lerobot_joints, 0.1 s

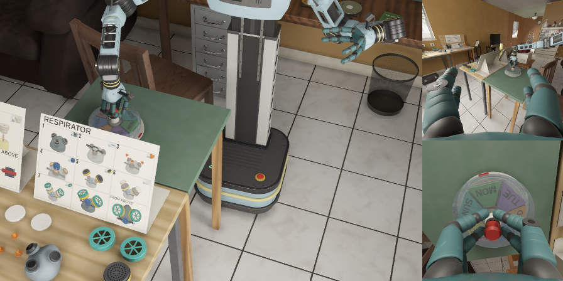R joints 47 55 -58 78 68 -81 35, 503 -374 102, -1 0 -100, 96 -29 -1, 4, tips 19 -12 128, 19 8 126, -19 21 131, -19 -21 131. L joints -25 18 67 126 127 -96 33, 290 350 396, 58 -81 -7, -81 -58 -2, 112, tips 19 66 131, 19 -66 131, -19 -66 131, -19 66 131. Torso joints 762. Base. Camera 1819 370 1451, -67 -20 -71, -28 96 0
{"right_j1.pos": 47.3, "right_j2.pos": 54.6, "right_j3.pos": -58.0, "right_j4.pos": 78.2, "right_j5.pos": 68.3, "right_j6.pos": -81.2, "right_j7.pos": 35.3, "right_grip.pos": 4, "right_thumb_x.pos": 18.5, "right_thumb_y.pos": -12.5, "right_thumb_z.pos": 127.9, "right_index_x.pos": 18.6, "right_index_y.pos": 7.8, "right_index_z.pos": 126.1, "right_middle_x.pos": -18.6, "right_middle_y.pos": 20.9, "right_middle_z.pos": 130.7, "right_ring_x.pos": -18.6, "right_ring_y.pos": -21.3, "right_ring_z.pos": 130.9, "left_j1.pos": -25.3, "left_j2.pos": 17.8, "left_j3.pos": 66.7, "left_j4.pos": 125.6, "left_j5.pos": 127.1, "left_j6.pos": -96.3, "left_j7.pos": 33.3, "left_grip.pos": 100, "left_thumb_x.pos": 18.6, "left_thumb_y.pos": 66.1, "left_thumb_z.pos": 131.0, "left_index_x.pos": 18.6, "left_index_y.pos": -66.2, "left_index_z.pos": 131.0, "left_middle_x.pos": -18.6, "left_middle_y.pos": -66.2, "left_middle_z.pos": 131.0, "left_ring_x.pos": -18.6, "left_ring_y.pos": 66.2, "left_ring_z.pos": 131.0, "t1.pos": 762.3, "forward.pos": 0.0, "left.pos": 0.0, "turn_left.pos": 0.0}

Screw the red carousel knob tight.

{"right_j1.pos": 46.3, "right_j2.pos": 52.1, "right_j3.pos": -54.1, "right_j4.pos": 74.5, "right_j5.pos": 65.7, "right_j6.pos": -82.5, "right_j7.pos": 70.6, "right_grip.pos": 3, "right_thumb_x.pos": 18.5, "right_thumb_y.pos": -12.3, "right_thumb_z.pos": 127.8, "right_index_x.pos": 18.6, "right_index_y.pos": 7.1, "right_index_z.pos": 125.8, "right_middle_x.pos": -18.6, "right_middle_y.pos": 5.5, "right_middle_z.pos": 125.8, "right_ring_x.pos": -18.6, "right_ring_y.pos": -6.1, "right_ring_z.pos": 125.9, "left_j1.pos": -25.3, "left_j2.pos": 17.8, "left_j3.pos": 66.8, "left_j4.pos": 125.6, "left_j5.pos": 127.2, "left_j6.pos": -96.3, "left_j7.pos": 33.3, "left_grip.pos": 100, "left_thumb_x.pos": 18.6, "left_thumb_y.pos": 66.1, "left_thumb_z.pos": 131.0, "left_index_x.pos": 18.6, "left_index_y.pos": -66.2, "left_index_z.pos": 131.0, "left_middle_x.pos": -18.6, "left_middle_y.pos": -66.2, "left_middle_z.pos": 131.0, "left_ring_x.pos": -18.6, "left_ring_y.pos": 66.2, "left_ring_z.pos": 131.0, "t1.pos": 762.3, "forward.pos": 0.0, "left.pos": -0.1, "turn_left.pos": 0.0}
